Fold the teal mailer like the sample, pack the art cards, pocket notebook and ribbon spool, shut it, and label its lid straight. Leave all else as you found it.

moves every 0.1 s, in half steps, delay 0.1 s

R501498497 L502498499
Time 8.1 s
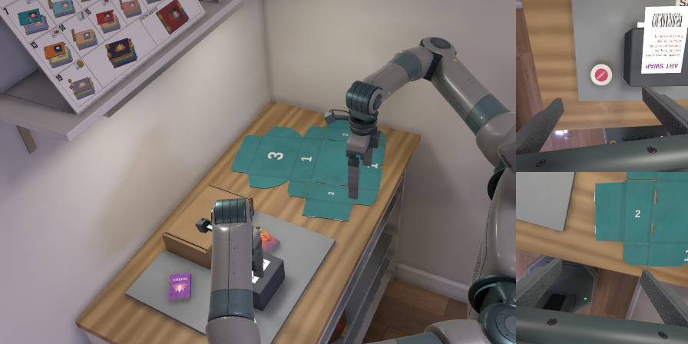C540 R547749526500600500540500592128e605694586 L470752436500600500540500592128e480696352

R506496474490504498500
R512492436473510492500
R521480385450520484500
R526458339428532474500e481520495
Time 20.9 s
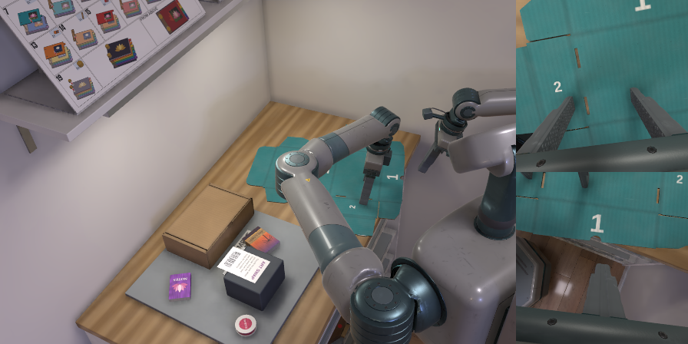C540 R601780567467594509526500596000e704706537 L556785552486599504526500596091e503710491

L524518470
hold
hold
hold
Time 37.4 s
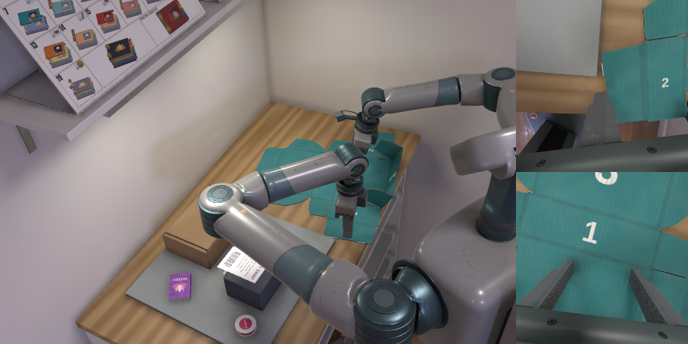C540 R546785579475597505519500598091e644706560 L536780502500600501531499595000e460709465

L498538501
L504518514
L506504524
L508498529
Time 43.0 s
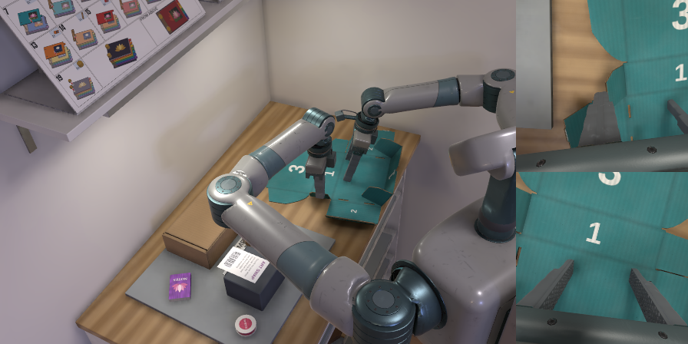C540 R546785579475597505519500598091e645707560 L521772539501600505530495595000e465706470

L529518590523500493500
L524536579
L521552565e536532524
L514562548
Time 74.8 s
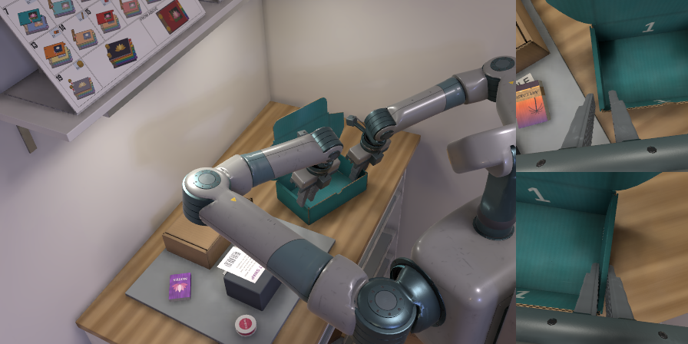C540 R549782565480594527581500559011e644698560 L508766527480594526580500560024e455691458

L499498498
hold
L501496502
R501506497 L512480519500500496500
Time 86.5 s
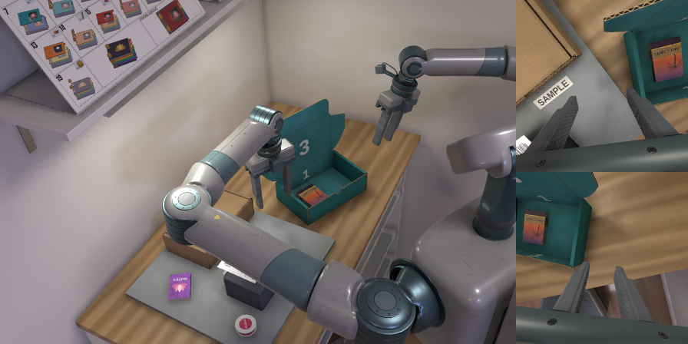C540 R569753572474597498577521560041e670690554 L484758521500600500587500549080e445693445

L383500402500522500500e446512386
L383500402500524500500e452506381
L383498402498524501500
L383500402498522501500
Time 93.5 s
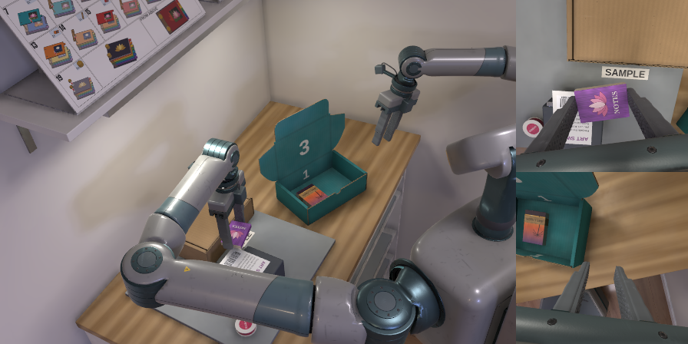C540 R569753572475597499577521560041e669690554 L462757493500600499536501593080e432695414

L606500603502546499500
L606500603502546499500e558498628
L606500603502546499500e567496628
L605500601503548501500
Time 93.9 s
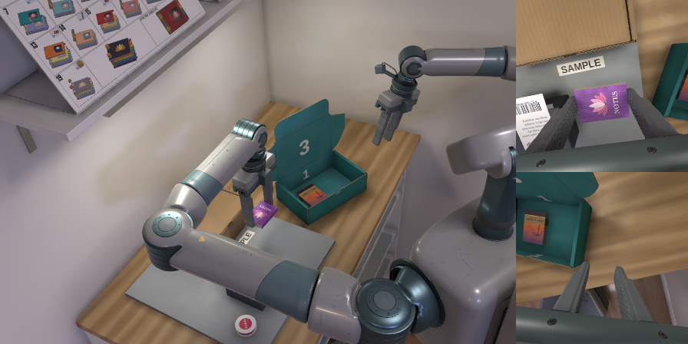C540 R569753572475597499577521560041e669690554 L479758510500600500559500581080e439695435

L605500601501544502500
L603500602503540501500
L603498602502528499500
L603502602e599502606
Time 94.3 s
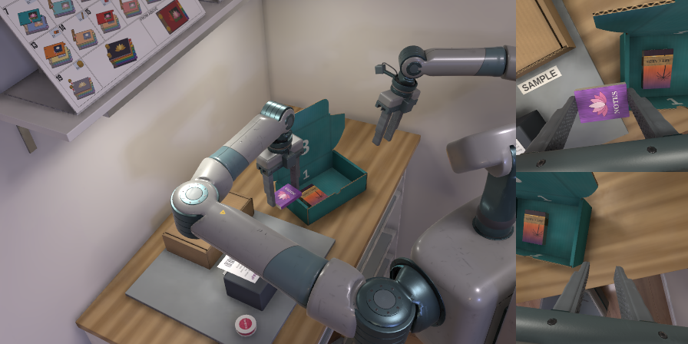C540 R569753572475597499577521560041e669689554 L496758527500600499577501564080e451694455

L595520601
L581536596
L555536568
L529522538
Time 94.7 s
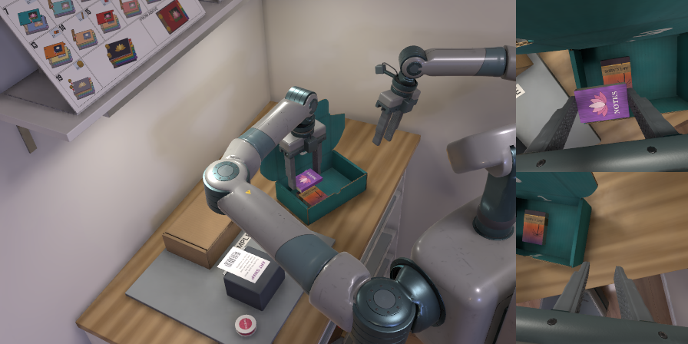C540 R569753572474597499577521560041e669690554 L511760544500600499581500558080e467696471

L508508514
hold
hold
hold
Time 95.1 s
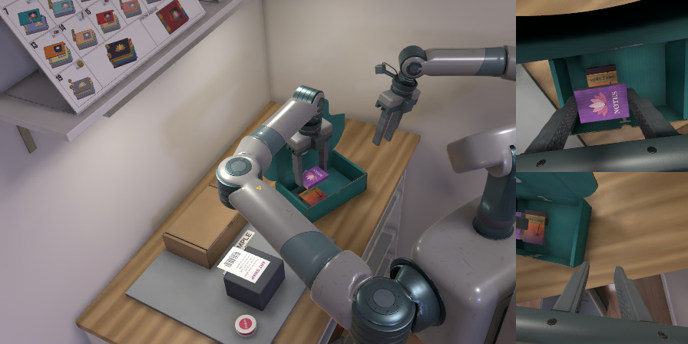C540 R569753572474597499577521560041e669689554 L514763549500600500581500558080e471697475

hold
hold
L498498494
hold
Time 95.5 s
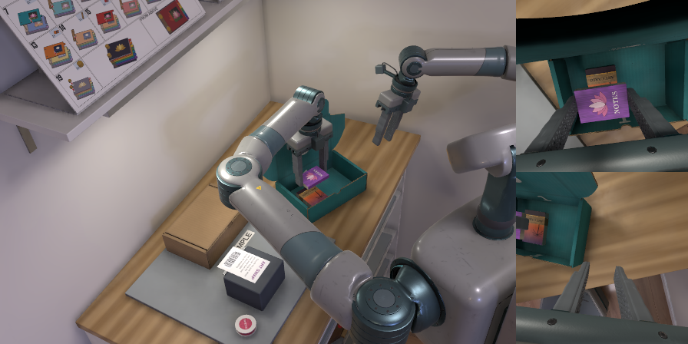C540 R569753572474597498577521560041e669690554 L515763549500600500581500558080e471698475

L498498494
hold
hold
L497528499
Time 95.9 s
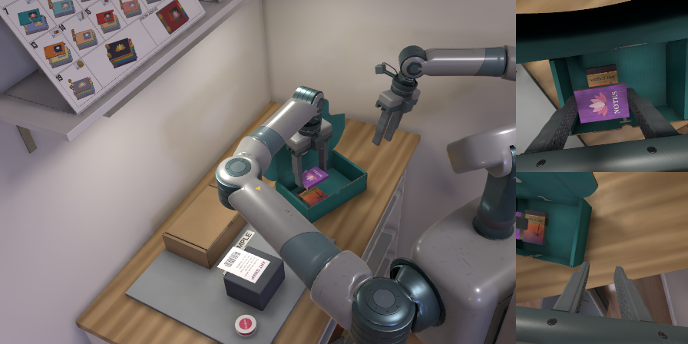C540 R569753572474597498577521560041e669690554 L514763549500600500581500558080e471698475

L498558501
L498584501
L500588500e505548507
L499572498
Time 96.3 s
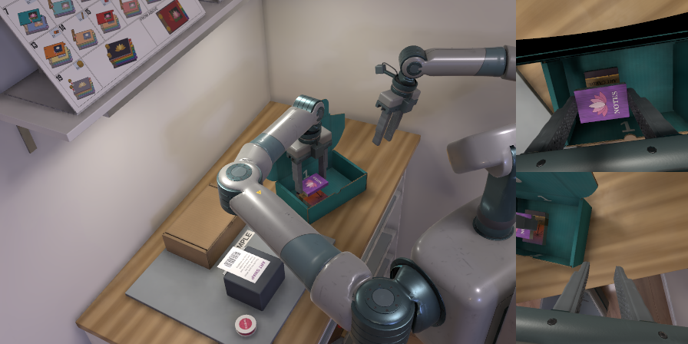C540 R569753572474597498577521560041e669690554 L514773549500600500581500558080e471702475

L499550498501500502510
L498526496
hold
hold
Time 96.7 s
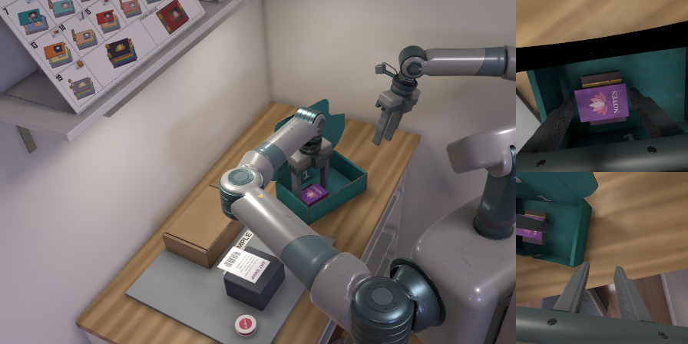C540 R569753572474597498577521560041e669689554 L514781549500600500581500558090e472707475

L499500498
hold
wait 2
L502452495
L502406488
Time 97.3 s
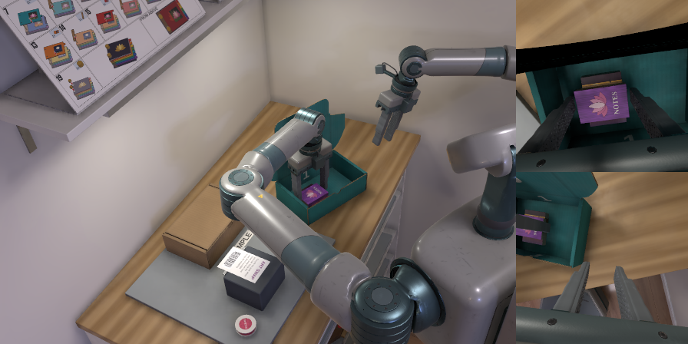C540 R569753572474597498577521560041e669689554 L514781549499600500581500558090e472707475

L498372475
L489372453500500500486
L473404420e443448448
L455440393e421464425
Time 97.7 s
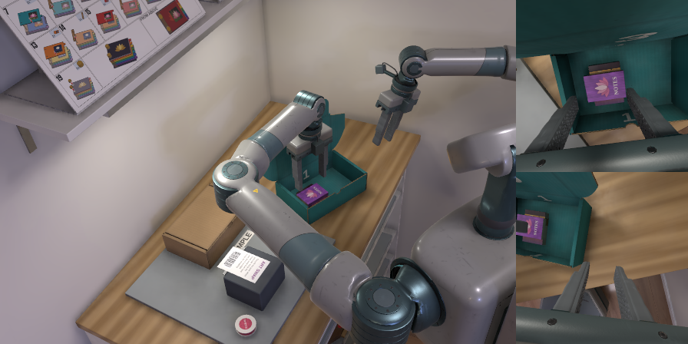C540 R569753572474597498577521560041e669689554 L514763545499600501581500558075e469699473

L445472373499504498500e411482412
L441488364499508498500
L441496360497512499500
L440498358497516499500
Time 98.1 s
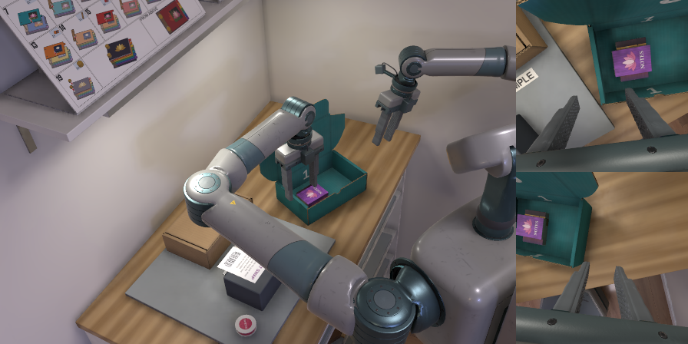C540 R569753572474597498577521560041e669690554 L505758526500600501582500557076e456694460

L440500358497518499500
L440500358497518499500
L440500358498518501500e432506374
L438500357498518501500e437506366
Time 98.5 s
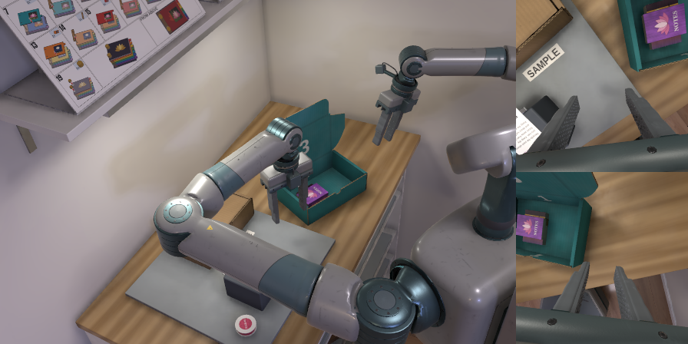C540 R569753572474597498577522560041e670690554 L496758504500600501587500549076e442695441

L439500359498518501500e444506361
L440502358497518499500e453506357
L440502358497518499500e459512350
L440500358497518499500e467514345
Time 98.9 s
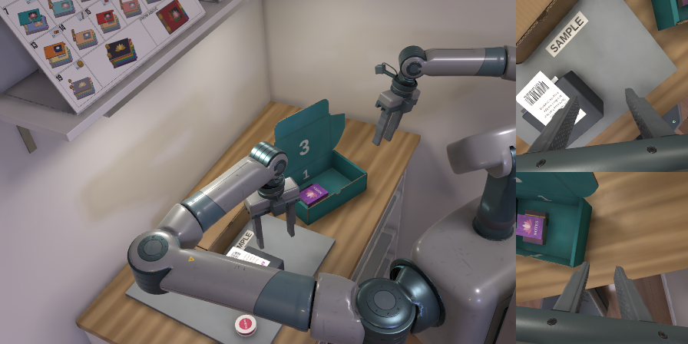C540 R569753572474597498577521560041e669690554 L486758482500600501592500540076e433695419

L440500358498518501500e476516339
L441500360498518501500e486518337
L441500360498518501500e498514330
L441500360498518501500
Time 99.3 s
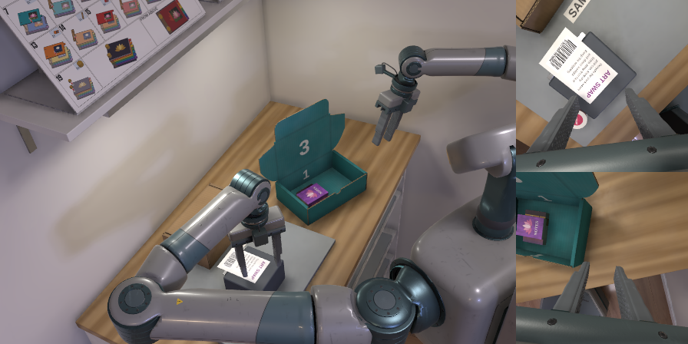C540 R569752572474597498577521560041e669689554 L476758460500600501595500530076e428698393

L441500360498518501500
L445498369498518501500
L462498403
hold
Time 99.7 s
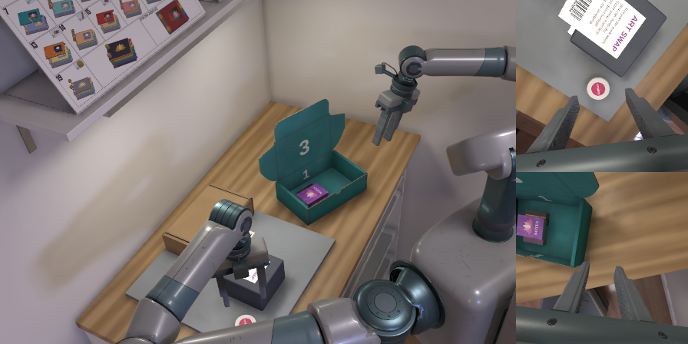C540 R569752572474597499577521560041e669690554 L467758438500600501598500521076e431701364

L493498477
L500498494498502501500
hold
L501498497
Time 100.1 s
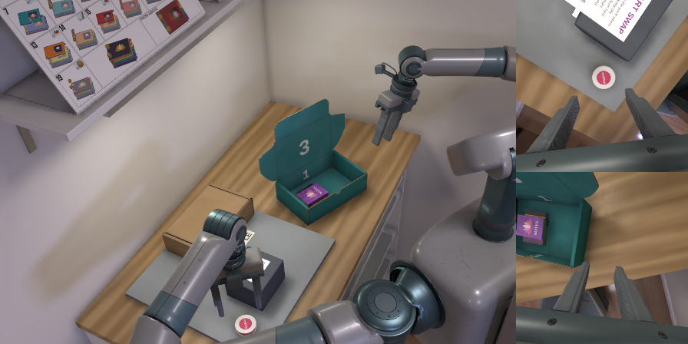C540 R569753572475597498577521560041e669690554 L465758434500600500598500519076e433702356

hold
L503506501
L505542511500506500500
L509584520500512500500
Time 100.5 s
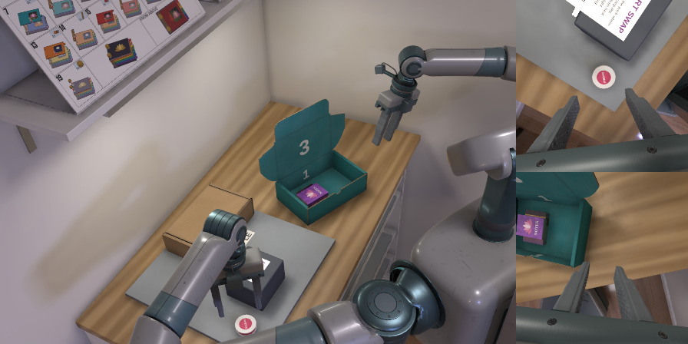C540 R569752572475597499577521560041e669690554 L465759434500600500598500518076e433702356

L508618518500514500500
L506628515500512500500
L505604507502508499500e497522514
L503568501e500514506
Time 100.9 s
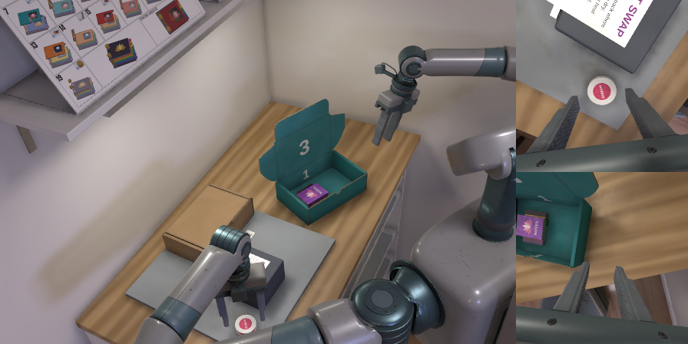C540 R569753572475597499577521560041e669690554 L466776437500600499599500512076e432706359

L502534499
hold
hold
L502500499500500500471
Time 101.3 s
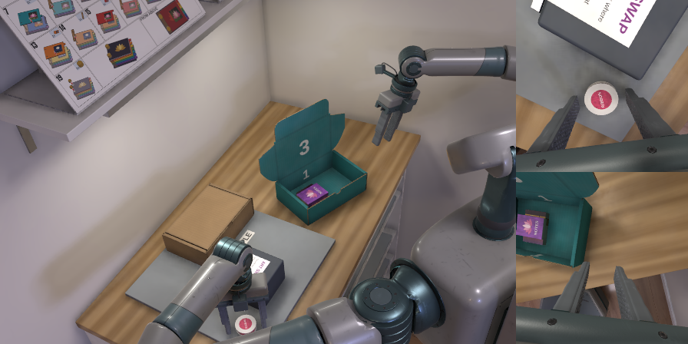C540 R569753572475597499577521560041e669689554 L466783437500600500599500510076e432708360

hold
hold
hold
L502490499
L502452499
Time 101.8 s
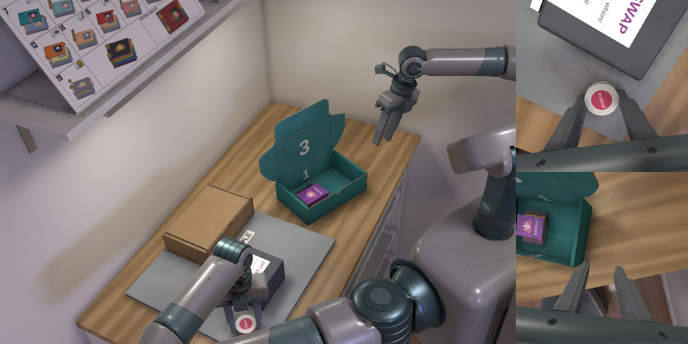C540 R569753572475597499577521560041e669689554 L466783437500600500599500510051e432708360

L503410501
L508378508500496500500
L513370521500492500500
L531394552498488501500
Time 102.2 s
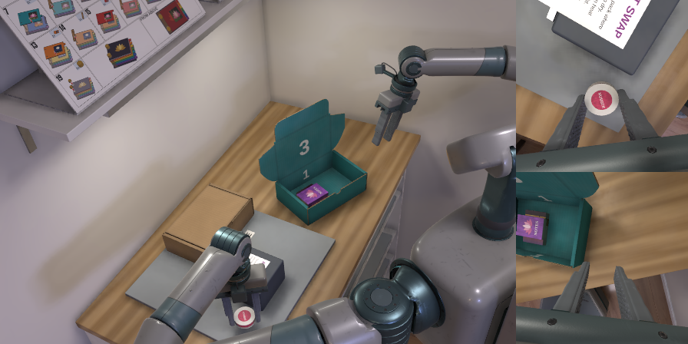C540 R569752572475597499577521560041e669689554 L466772438500600501599500511051e432705360

L548428584498484501500e476460629
L562462611498482501500
L569482623500480500500
L572492626502478499500
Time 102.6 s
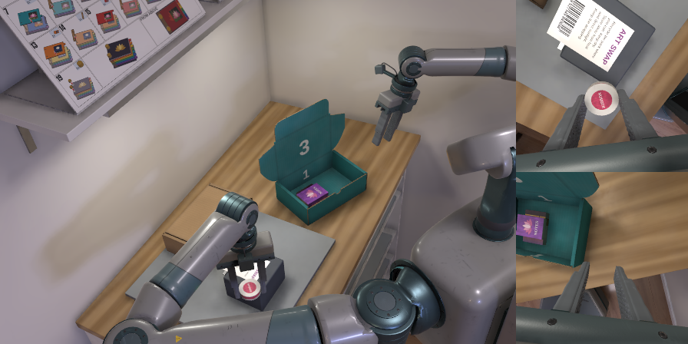C540 R569753572475597499577521560041e669690554 L472759449500600500598500519051e429699377

L572496626502478499500
L572498626502478499500
L572498626502480499500
L573498628502480499500
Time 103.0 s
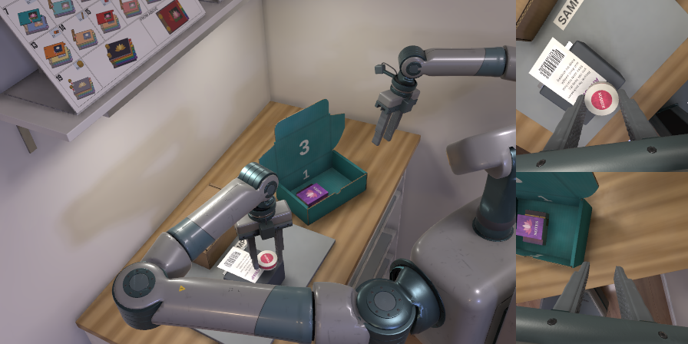C540 R569752572475597499577521560041e669690554 L483758469500600499595500530051e430696404

L570498627502480499500e547488647
L570498627503478501500
L570498627503478501500
L570500627503478501500
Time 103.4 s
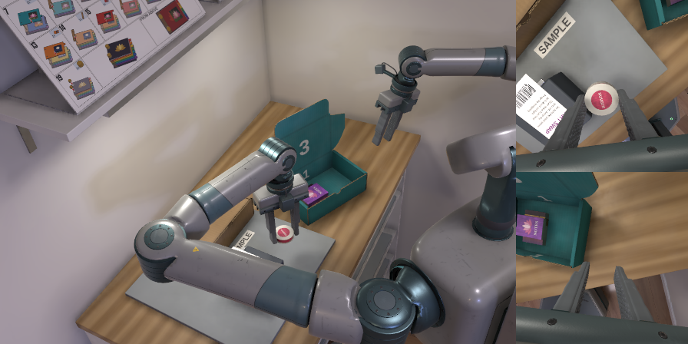C540 R569753572475597499577521560041e669690554 L494758490500600499591500541051e436695428

L570500627502480499500
L570498627502480499500
L569498627502480499500
L568498626503484501500e589498610
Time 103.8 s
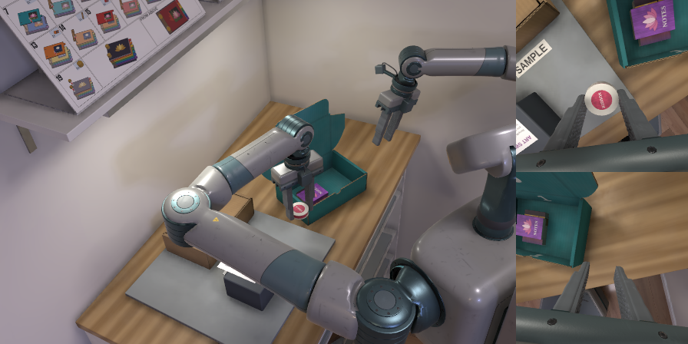C540 R569753572475597499577521560041e669690554 L505758510500600499586500551051e447694449

L568498626503488501500e593498602
L568498626e600498599
L569496627e607500594
L569496627e613502589
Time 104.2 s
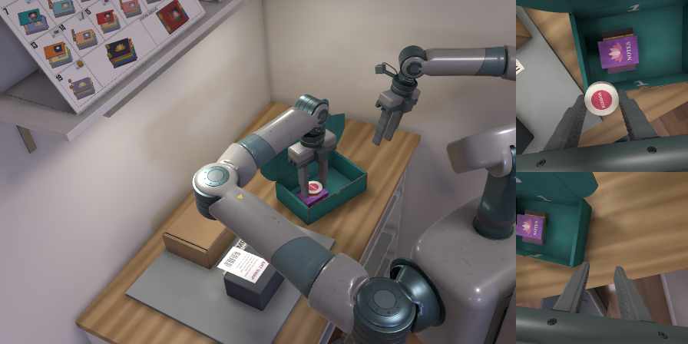C540 R569753572474597499577521560041e669689554 L516758531500600499581501558051e462693466

L568500626e620506584
L568518617e625520582
L565536603e621528571
L547536571
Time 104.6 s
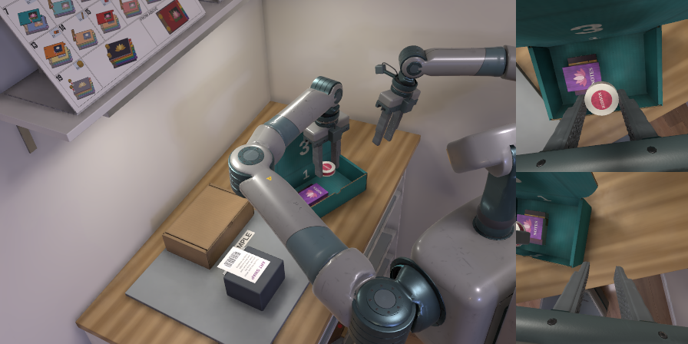C540 R569753572474597499577521560041e669689554 L528759551500600499581501558051e481694481

hold
hold
L500500500
hold
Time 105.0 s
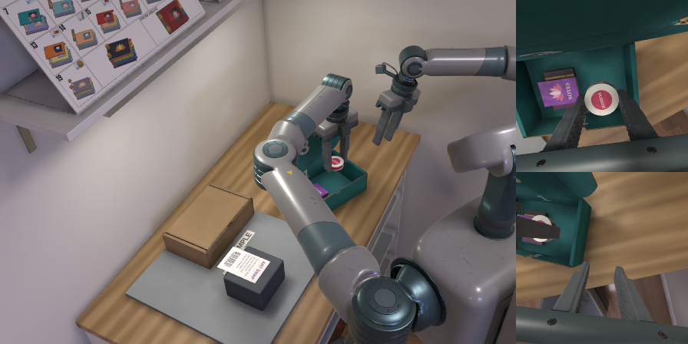C540 R569753572474597498577521560041e669689554 L534763561500600500581501558051e491697486

hold
L500536500
L499574498
L499604498
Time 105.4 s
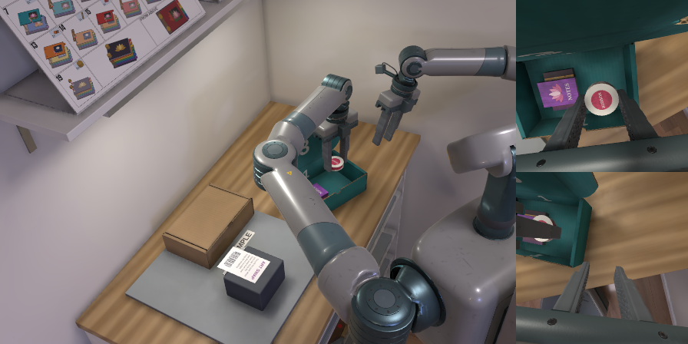C540 R569753572474597498577521560041e669689554 L534764561500600500581500558051e491698487

L498612496502498499500
L498590496e503552501
L500560496502500499510
L501530497
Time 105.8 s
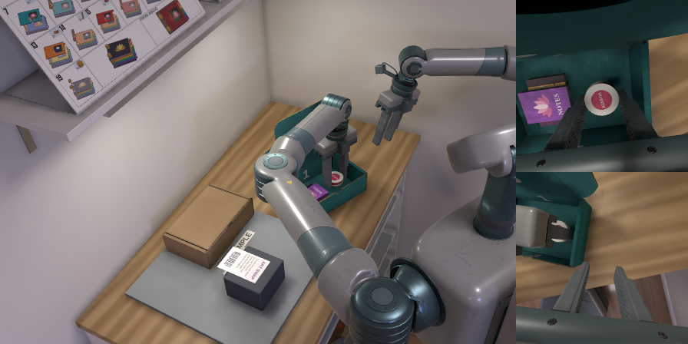C540 R569753572474597498577521560041e669689554 L534781561500600500581500559051e491708487

L500514496500500500500
hold
L499498498
hold
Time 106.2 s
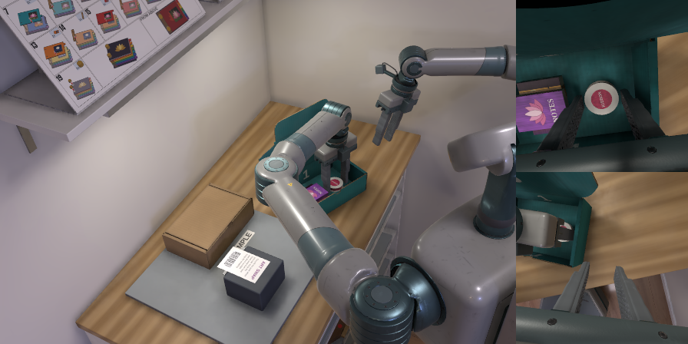C540 R569753572474597498577521560041e669689554 L534785561500600500581500559061e491710487

hold
hold
L500454496
L501410493
L500372489
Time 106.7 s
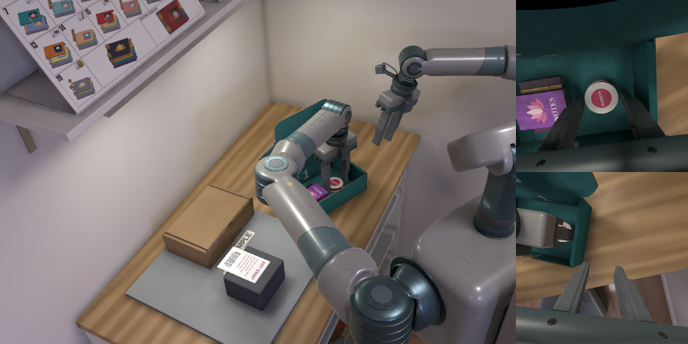C540 R569753572474597498577521560041e669689554 L534782561500600500581500559061e491709487

L495364483500504500500e493422494
L475370471504524498500
R497492499 L450384458506548498500
R481462501502500495500 L424406443509570496500
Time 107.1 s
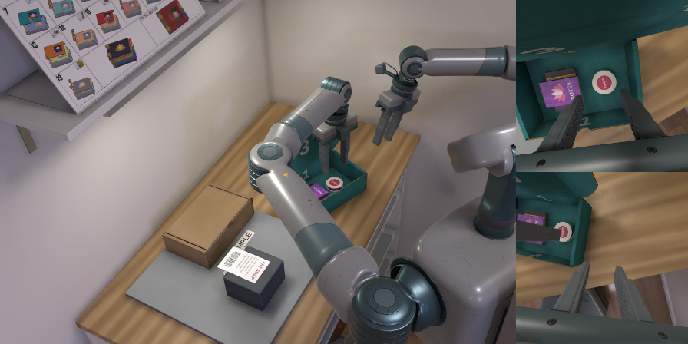C540 R569753572474597498577522560041e669689554 L532762558500600501585499553061e488697485

R463426505503502492500e445456508 L407424433512584497500
R449398508502502490500e423440508 L397436426514592496500
R441384510504502490460e411430505 L394442423514594496479
R439382510504500488500e403430502 L394444423512594497500
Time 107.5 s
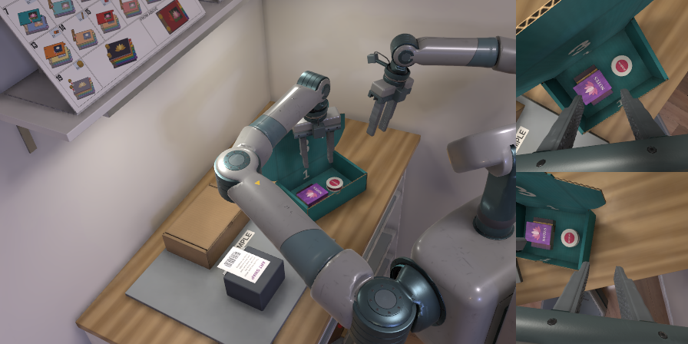C540 R564742573478598500578518559041e663684555 L518749548504600508599495511061e471691474

R435384510504500488500e393430497 L395446425512596497500
R424394510502500488500e382434493 L394446427512596497500
R410406507504502488500 L392446435514596496500
R396426505504502490500 L390452466514596496500
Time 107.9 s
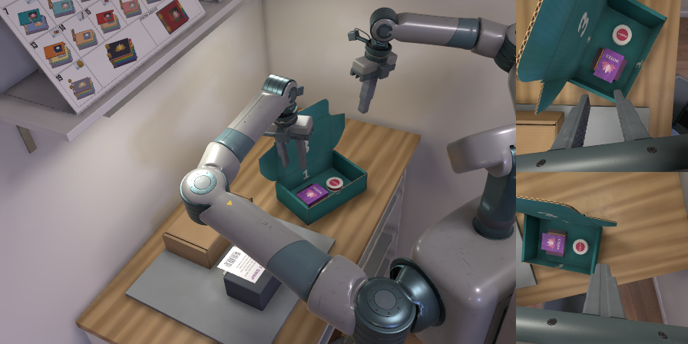C540 R553724576484599501580512559000e647673554 L501741537511599511591495459040e455691458

R385444505504502490500 L389458505512592497500
R379462505504502490500 L398470551508570499500
R374472505504502490500 L411480578506544500500e539490553
R372478504504500490500 L442488568
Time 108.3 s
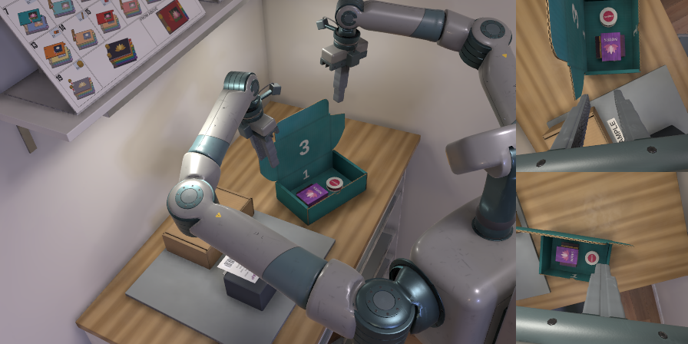C540 R534715577491600502581506559000e624666551 L483735539518598510563497423040e449692452

R380480503504500490500 L469492539
R412486498
hold
L500498500
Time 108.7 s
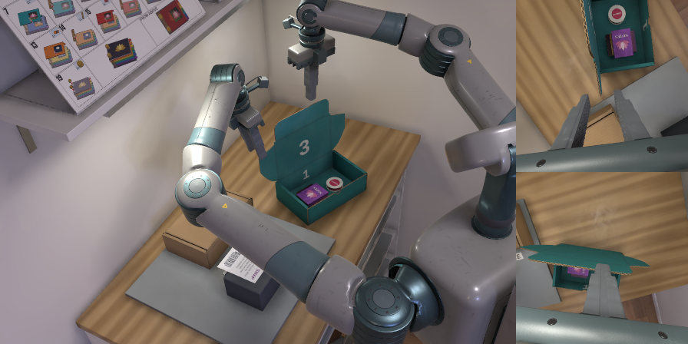C540 R516713577496600504581501559000e598664544 L477734545519598510558497419040e453690457

hold
hold
hold
hold
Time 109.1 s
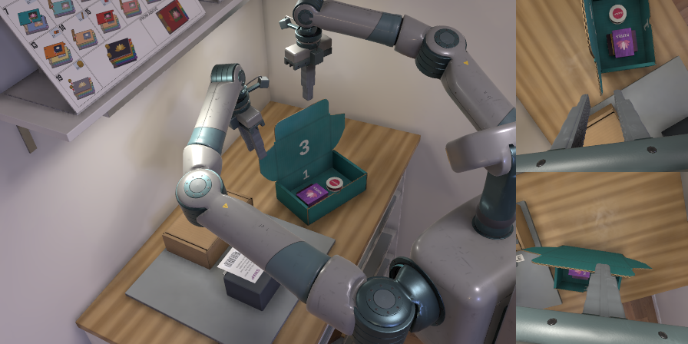C540 R516713577496600504581501559000e595664543 L478734546518598511559498419040e453690457

R501498497
L504496500
hold
hold
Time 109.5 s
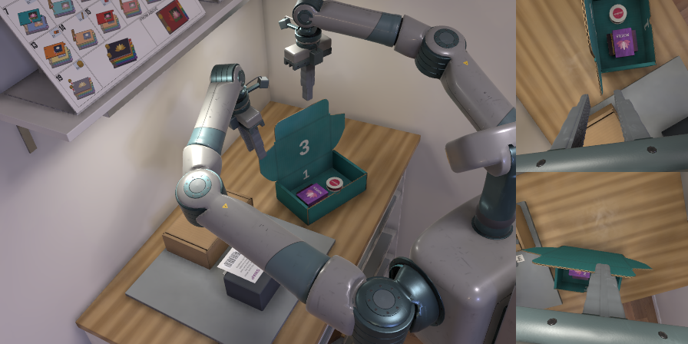C540 R515713577496600504581501559000e595664543 L477734546518598511559498419040e453690457

hold
hold
R507512495499502498500
R511524489497502497500
R518530482
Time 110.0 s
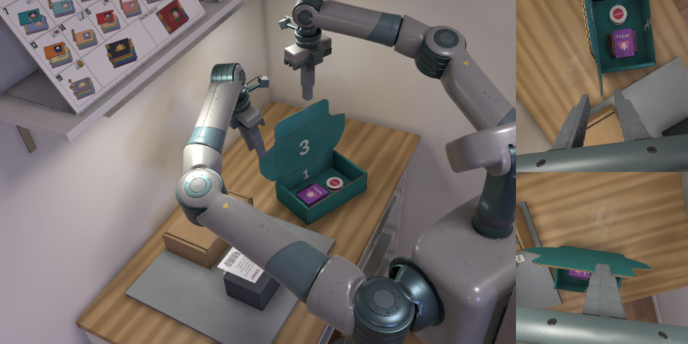C540 R515713577496600504581500559000e595664543 L478734546518598511559498419040e454690457

R521528474495500498500e520512511
R527522467497500499500
R531522459500500500500
R535530453503500503500
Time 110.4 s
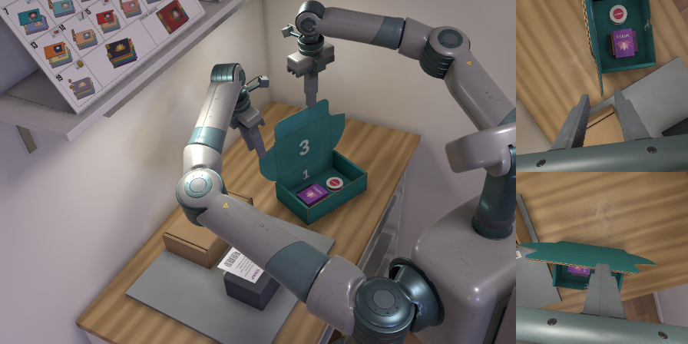C540 R518718574498600502581501558000e599666545 L478734546518598511559498419040e454690457

R539546447507500506500
R536570450509500505500
R531592459509500505500e559530527
R521606472506500504500e543538525
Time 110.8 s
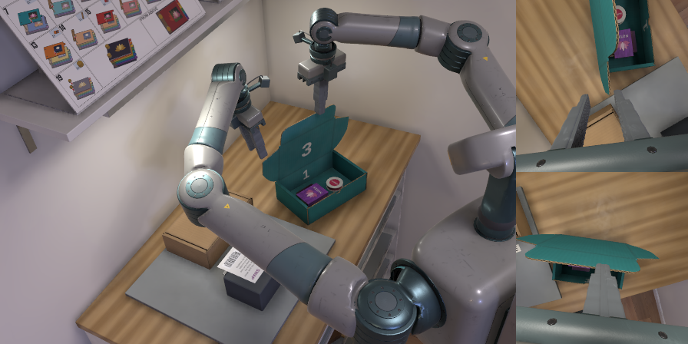C540 R524719566494600507582501558000e610665548 L478733545518598511559498419040e454690457

R512592482507500506500e535534520
R508566488507500506500
R504544494
R504500494500500500500 L502496495500500500500
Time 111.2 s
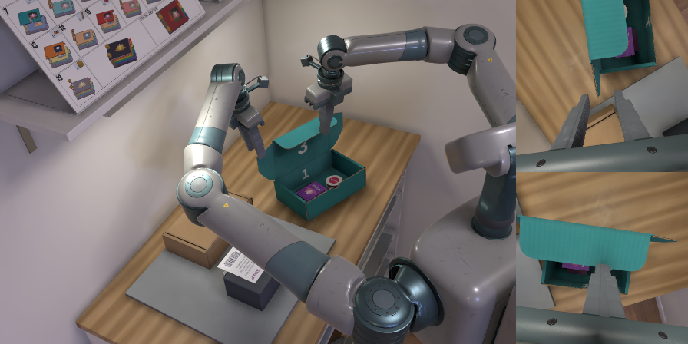C540 R526735563492599511582500558000e617669552 L478734546518598510559498419040e454691457

R504456494493498494500
R496418506491498493500
R491400521489494494500
R508414540493460499500e487482490
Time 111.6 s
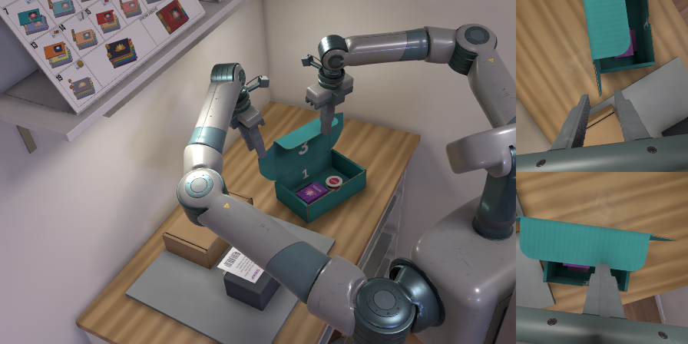C540 R526731563493599510581500558000e616668551 L478734546518598510559498419040e454690457

R534436555497422503500e526502506
R556464567499394509500e554526521
R564482575501382513540e558538525
R561498578503380512500e548554526
